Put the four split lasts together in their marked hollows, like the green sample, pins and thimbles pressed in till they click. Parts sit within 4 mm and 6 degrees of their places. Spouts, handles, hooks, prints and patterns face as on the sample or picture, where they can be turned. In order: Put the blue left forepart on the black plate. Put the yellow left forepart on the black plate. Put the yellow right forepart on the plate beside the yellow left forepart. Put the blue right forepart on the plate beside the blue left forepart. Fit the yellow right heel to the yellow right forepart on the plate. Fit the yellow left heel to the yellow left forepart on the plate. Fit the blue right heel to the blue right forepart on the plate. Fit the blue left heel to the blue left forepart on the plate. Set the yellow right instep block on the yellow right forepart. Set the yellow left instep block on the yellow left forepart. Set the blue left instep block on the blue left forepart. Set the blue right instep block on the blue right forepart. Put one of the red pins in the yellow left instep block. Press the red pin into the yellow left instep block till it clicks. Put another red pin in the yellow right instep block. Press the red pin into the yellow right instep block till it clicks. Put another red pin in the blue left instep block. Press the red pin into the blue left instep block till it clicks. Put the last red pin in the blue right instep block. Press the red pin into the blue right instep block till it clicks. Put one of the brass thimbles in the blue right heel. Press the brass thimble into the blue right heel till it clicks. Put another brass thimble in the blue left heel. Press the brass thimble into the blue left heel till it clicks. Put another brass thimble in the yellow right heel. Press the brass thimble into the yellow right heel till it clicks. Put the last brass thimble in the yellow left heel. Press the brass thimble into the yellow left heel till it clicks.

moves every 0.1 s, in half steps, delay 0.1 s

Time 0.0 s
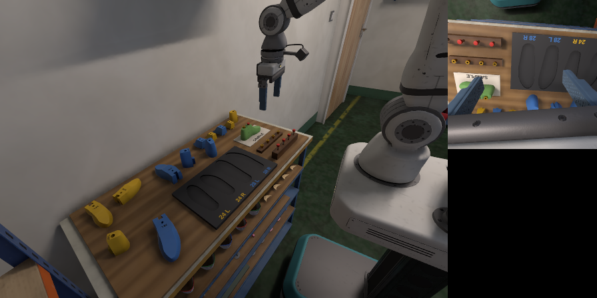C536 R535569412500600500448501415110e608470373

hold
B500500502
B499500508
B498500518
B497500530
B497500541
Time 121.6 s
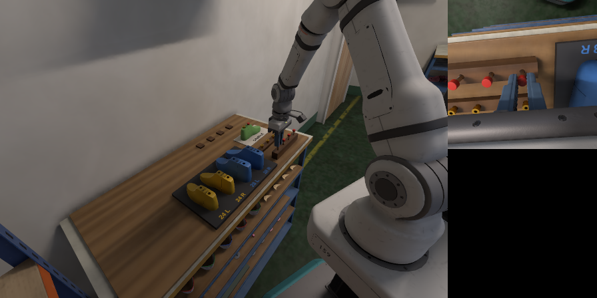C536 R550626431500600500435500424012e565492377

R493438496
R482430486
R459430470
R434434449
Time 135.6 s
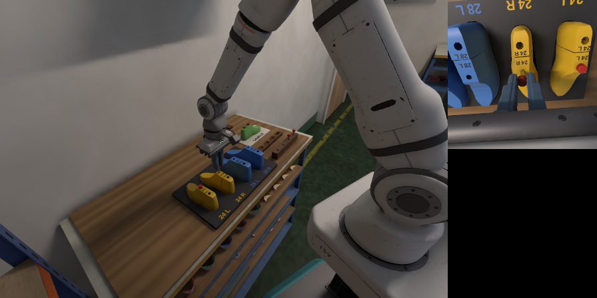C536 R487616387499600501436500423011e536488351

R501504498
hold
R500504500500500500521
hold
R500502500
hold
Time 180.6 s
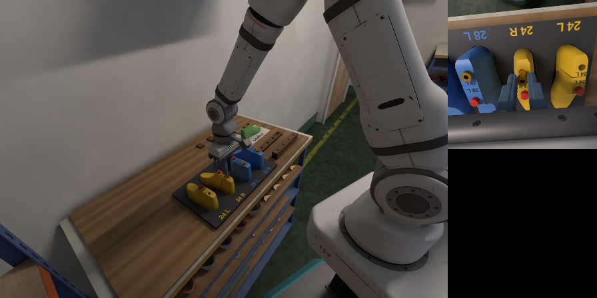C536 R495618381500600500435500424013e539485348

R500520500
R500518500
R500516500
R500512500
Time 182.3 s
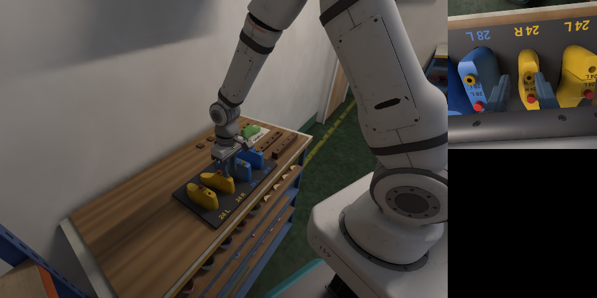C536 R498620384500600500435500424033e539486351

R508516509
R503518503
R502520501
R502526501
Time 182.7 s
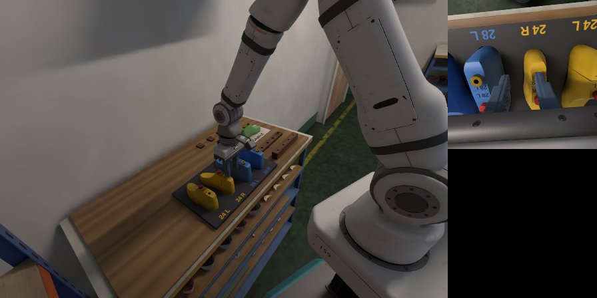C536 R499621385499600499435499424034e539487352

hold
hold
R502514501
R504500501
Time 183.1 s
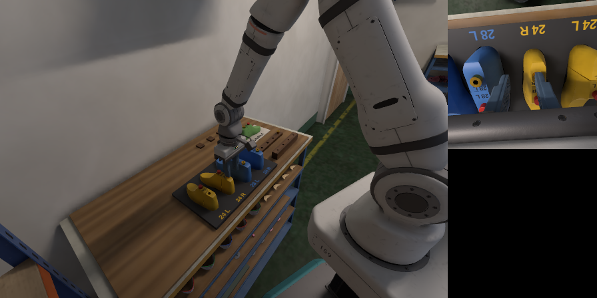C536 R499621385498600499435498424034e539487352

R509478511
R519456527
R538454552
R555466577501500498500
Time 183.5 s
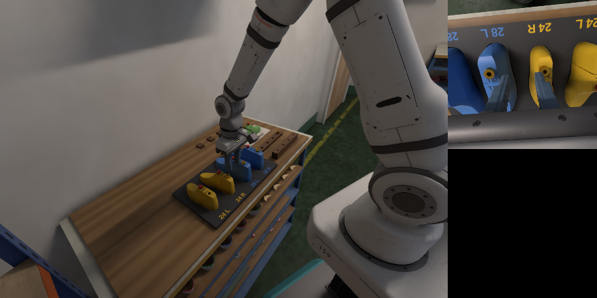C536 R503615391499600500435499424033e545484352

R564482594
R566492599
R569502598
R569508598
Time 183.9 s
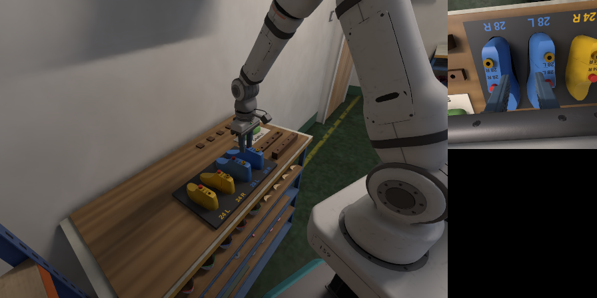C536 R517612411500600499435499424033e552485361

R569512598
R569514598
R569518598
R567520598
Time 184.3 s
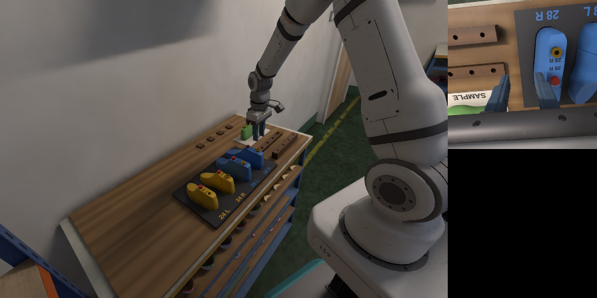C536 R532615433500600499435499424033e557491373

R568524596
R566526595503500499500
R566530595
R563532592
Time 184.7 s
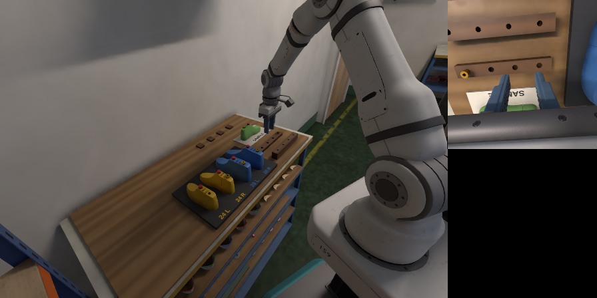C536 R546621453500600499435500424033e563501387

R558534582
R549532570
R537532554
R527530540502500501500
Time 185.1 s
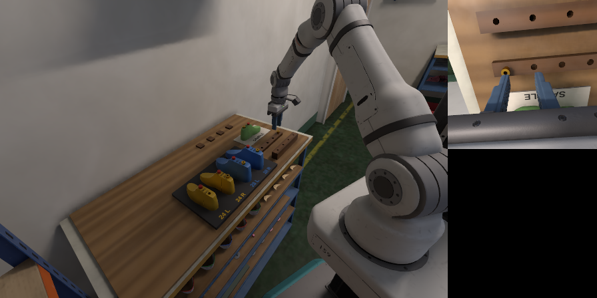C536 R556628469501600499435500424033e568512397

R516524522
R507516511
R501510503
hold
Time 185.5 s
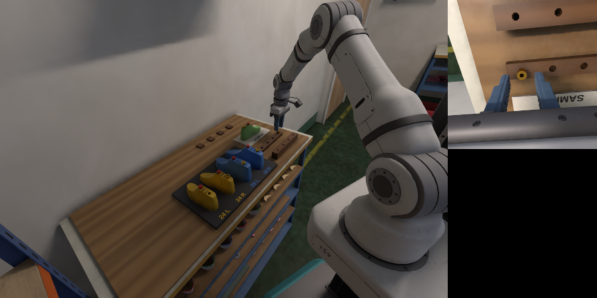C536 R559632472500600500435500424033e570516400

hold
hold
hold
R500508500
R500518500
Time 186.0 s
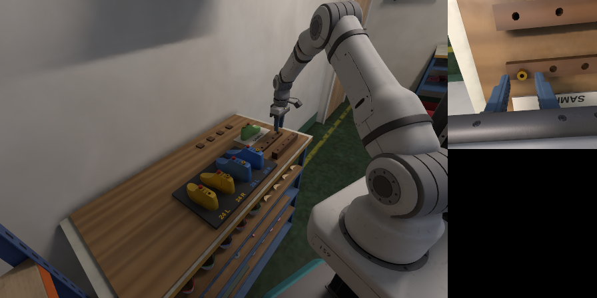C536 R559632472500600500435500424033e570517400

R500522500
R500518500
R500510500
hold
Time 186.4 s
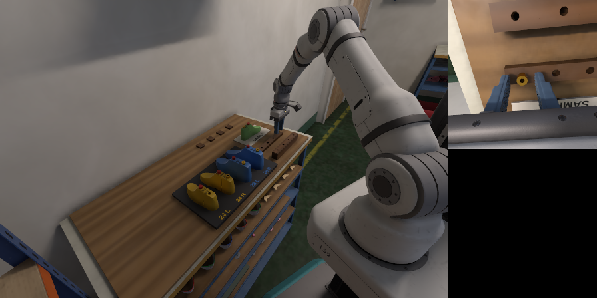C536 R559636472500600500435500424033e569519402

R500500500
hold
R500500500500500500466
hold
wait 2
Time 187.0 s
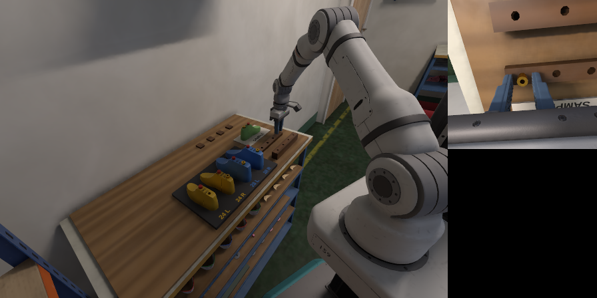C536 R559636472500600500435500424017e569519402

hold
hold
R500498500
R500488500
R499474497
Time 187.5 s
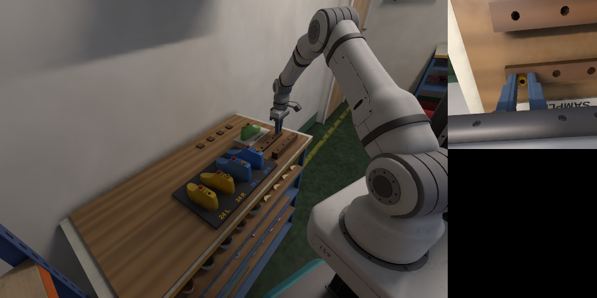C536 R559636472500600500435500424013e569518401

R493456489
R482442477
R463438452
R446442428
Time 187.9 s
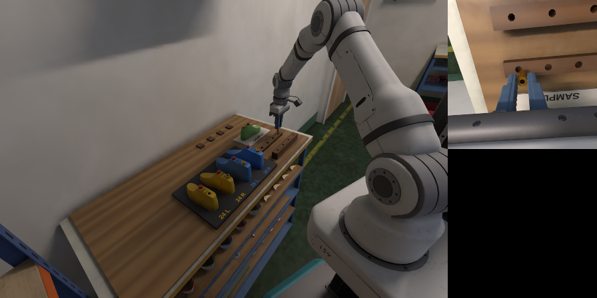C536 R556626469500600500435500424013e568509395

R435450414
R431458408
R428466405
R428468403
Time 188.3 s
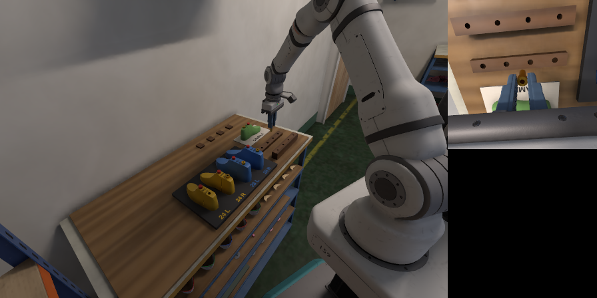C536 R543616450500600501435501424013e561496381

R428472403
R428476403
R427480402
R427482402
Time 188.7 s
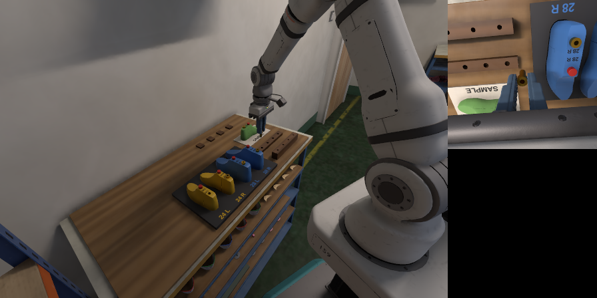C536 R527610429501600501435501424013e556487367

R427484401
R427484401
R425486402
R425490402
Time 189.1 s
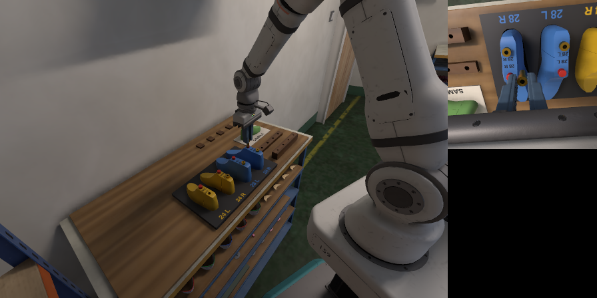C536 R512607408501600501435501424013e551483354

R427494401
R427496402
R425500402
R426504404
